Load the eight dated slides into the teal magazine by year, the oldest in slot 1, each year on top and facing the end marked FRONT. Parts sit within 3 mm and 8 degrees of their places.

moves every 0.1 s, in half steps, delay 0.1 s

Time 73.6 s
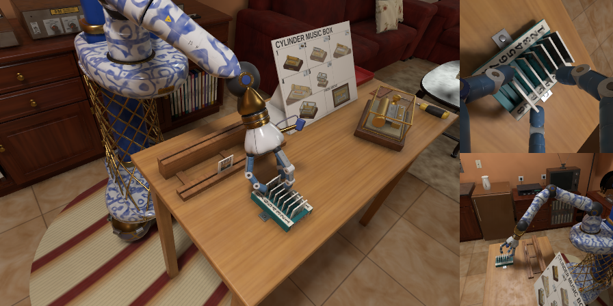C542 R538619360540583462457480412053t500465647i528516646m469519647e444530403

R502510504495500509500
R498500499501500498500
hold
R497498498
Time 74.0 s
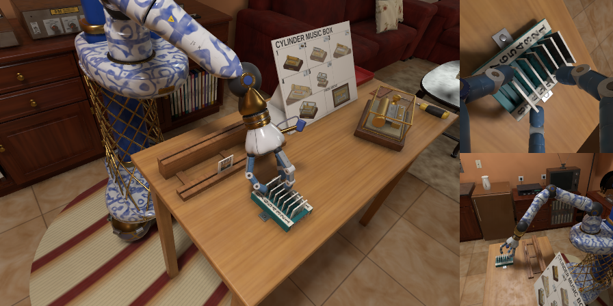C542 R538619359540583461456480412053t500465647i528516646m469518647e445530404

hold
hold
hold
R502502501497500505500
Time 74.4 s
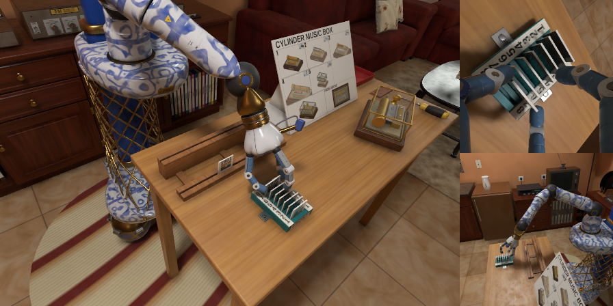C542 R538619360540583462457480412053t500465647i528516646m469518647e444530404

R505506503493498512500
R506510506489498514500
R504512505491498511500
R503512502495500509500
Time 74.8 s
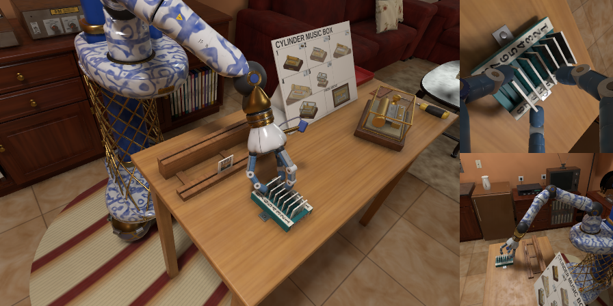C542 R539620360534584457459472413053t500465647i528516646m469518647e448529405

R503512502496500507500
R501514503495500504500
R501512503496500502500
R502508501
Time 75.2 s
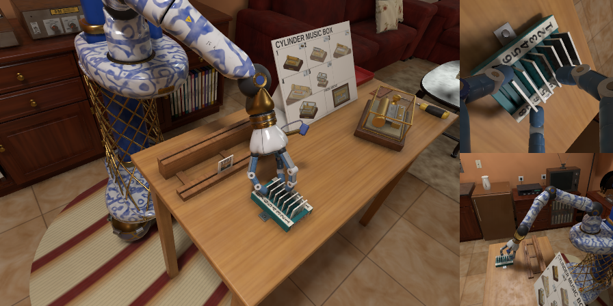C542 R540622361531584455461468414053t500465647i528516646m469518647e452530406

hold
R500502500
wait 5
Rt500502500m502497499
Rt500501500m500499500
Rt500499500i501500500m499500500
Rt500498500i502501500m499501500
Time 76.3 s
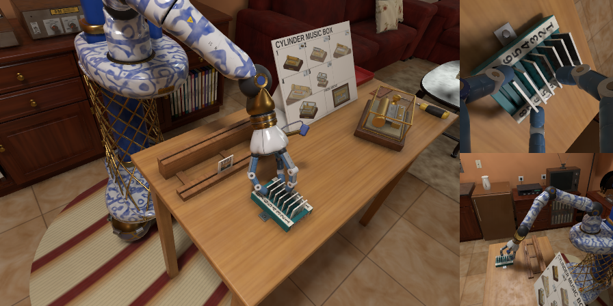C542 R540622361530584454461467414053t500465647i528516646m469519647e452530406

Rt500497500i503502500m498501500
Rt500497500i503502500m498501500
Ri503502500
Ri503502501m499500500
R500498500t500497500i505503501m497501500
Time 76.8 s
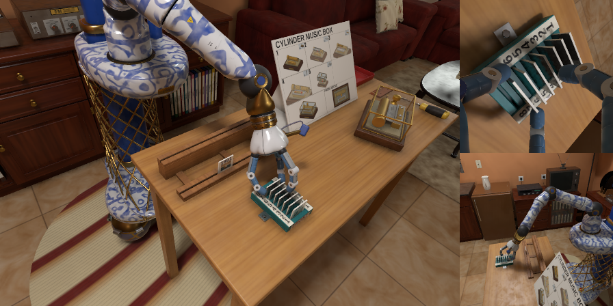C542 R540622361530584454461467414059t500461647i531517646m467521647e452530406

R498490499501500498500t500495500i506504501m496501500
R493480503
R484468511501500498500
R469462521501500498500
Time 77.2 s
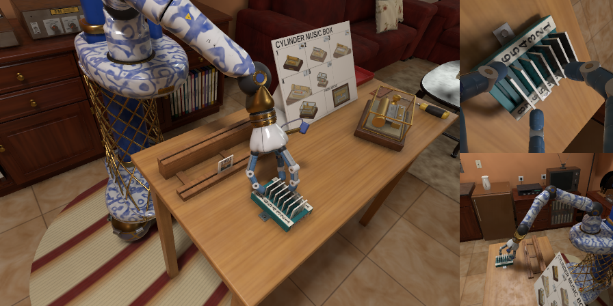C542 R539621361531584455460468414068t500458647i536521647m464521647e451528406

R447472533502500497500
R430486546504500498500e441444513
R421496553504500498500e438450514
R422504551504500498500
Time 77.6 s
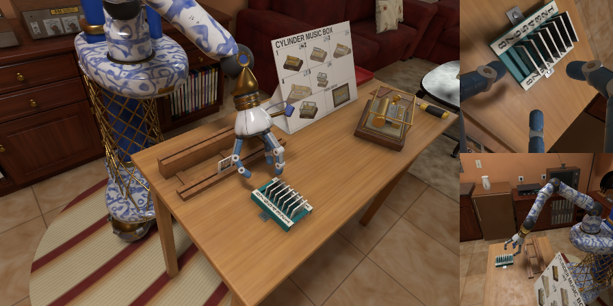C542 R528613368533583455460470414071t500456647i538522647m463522647e441517409

R430510546504500498500
R442512538504500498500
R461510526
R479508515
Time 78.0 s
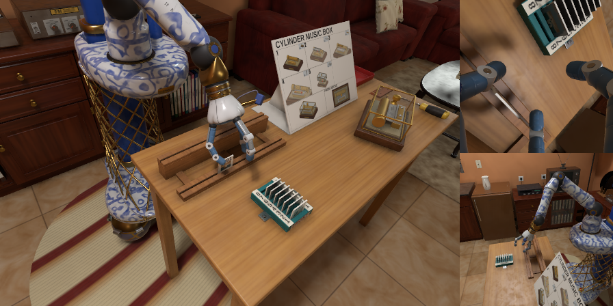C542 R513615378535583457459472413071t500456647i538522647m463522647e430510411

R491506506
hold
hold
hold
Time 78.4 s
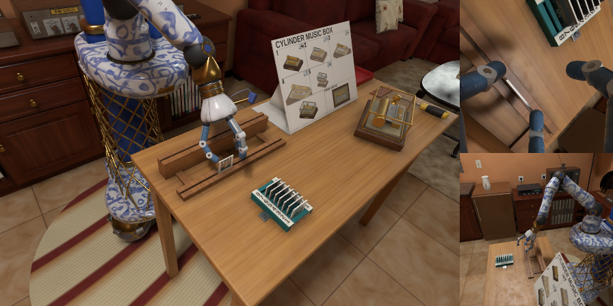C542 R510615379535583457459473413071t500456647i538522647m463522647e428510412

R497510498
R493518496
R494524494
R497528498t500502500i498499500m502499500
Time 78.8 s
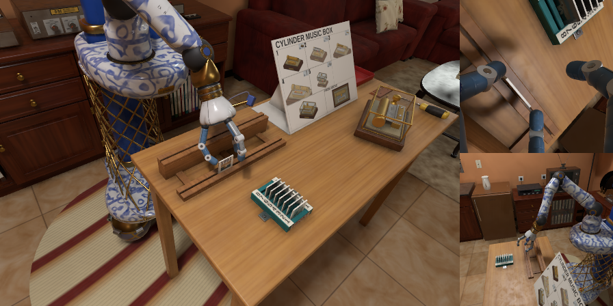C542 R509617379535583457459472413071t500456647i538522647m463522647e428511411

R498524499t500503500i496498499m504497499
R498516499t500502500i499499500m501499500
R499510502
hold
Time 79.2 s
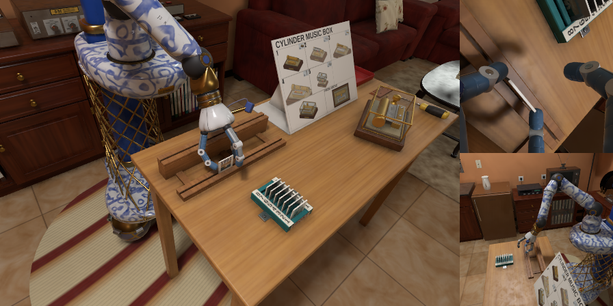C542 R509622378535584457459473413066t500458647i536520646m465520647e428515408

R500502500
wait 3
Rt500502499i497499499m503498499
Rt500503499i495498499m505498499
R502502501t500504500i496498500m504498500
Rt500504501i496498501m504498501
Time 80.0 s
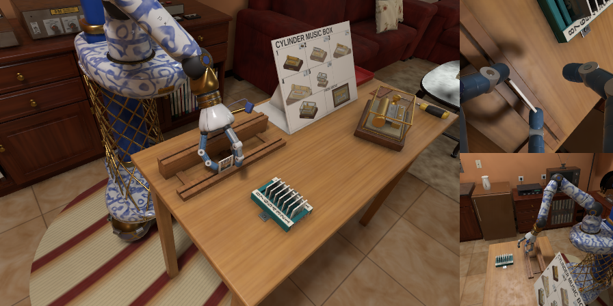C542 R509622378535583457459473413061t500460646i533519646m467519646e428515408

Rt500504501i497498501
Rt500500501i500499500m501499500
Rt500502499i497498499m504497498
hold
